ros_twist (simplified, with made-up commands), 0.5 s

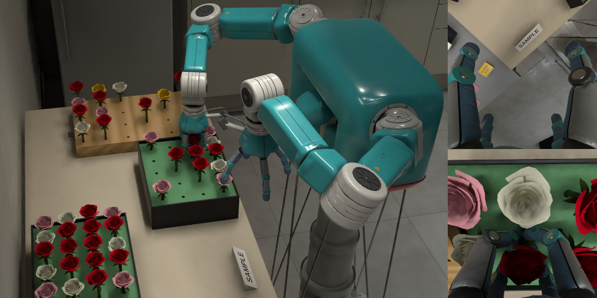R 389 -206 63, 1 1 -100, 74 67 1, 8, tips 0 -9 122, 11 0 123, 0 12 123, -9 0 123. L 350 227 305, 0 0 -100, 0 -100 0, 126, tips 0 73 123, 73 0 123, 0 -73 123, -73 0 123. Base. Camera 752 1315 1259, -23 -76 -61, -96 26 3

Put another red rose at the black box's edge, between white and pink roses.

right_twist: {linear: {x: 0.000, y: -0.001, z: 0.027}, angular: {x: 0.00, y: 0.00, z: 0.00}}
right_gripper: {position: 0.054}
right_thumb: {thumb_x: 0.000, thumb_y: -0.045, thumb_z: 0.002}
right_index: {index_x: 0.041, index_y: 0.000, index_z: 0.002}
right_middle: {middle_x: 0.000, middle_y: 0.037, middle_z: 0.000}
right_ring: {ring_x: -0.044, ring_y: 0.000, ring_z: 0.000}
left_twist: {linear: {x: 0.000, y: 0.000, z: 0.000}, angular: {x: 0.00, y: 0.00, z: 0.00}}
left_gripper: {position: 0.126}
left_thumb: {thumb_x: 0.000, thumb_y: 0.000, thumb_z: 0.000}
left_index: {index_x: 0.000, index_y: 0.000, index_z: 0.000}
left_middle: {middle_x: 0.000, middle_y: 0.000, middle_z: 0.000}
left_ring: {ring_x: 0.000, ring_y: 0.000, ring_z: 0.000}
cmd_vel: {linear: {x: 0.000, y: 0.000}, angular: {z: 0.000}}
